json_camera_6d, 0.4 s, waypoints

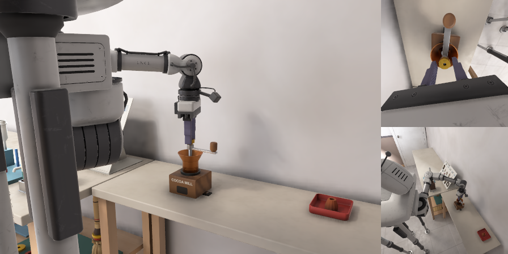R -1 35 1025, 1 98 22, -23 21 -95, 37. Base. Camera 425, -1 -98 -21
{"arm": {"position": [-0.001, 0.035, 1.025], "rotation": [0.972, 0.041, -0.230, -0.233, 0.214, -0.948], "gripper": 0.037}, "base": [0.000, 0.000, 0.000]}

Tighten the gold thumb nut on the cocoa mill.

{"arm": {"position": [-0.001, 0.036, 1.025], "rotation": [0.536, 0.176, -0.826, -0.844, 0.129, -0.520], "gripper": 0.000}, "base": [0.000, 0.000, 0.000]}
